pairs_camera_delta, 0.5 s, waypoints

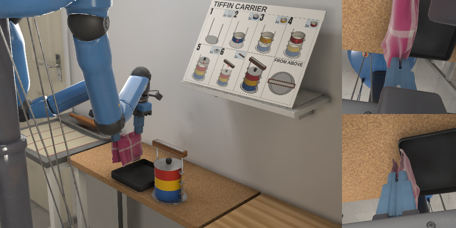R -130 64 1950, -6 94 34, 70 29 -66, 3. L -213 90 1875, 15 94 32, 69 13 -71, 2. Base. Camera 876, 0 -94 -34

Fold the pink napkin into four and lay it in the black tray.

R: position x=+83 y=+45 z=-71 rotation rx=-1.2 ry=-0.1 rz=+1.8 grip=+2 | L: position x=+81 y=+45 z=-68 rotation rx=-13.1 ry=+1.7 rz=-1.7 grip=-2 | base forward=+0 left=+0 turn_left=+0.0
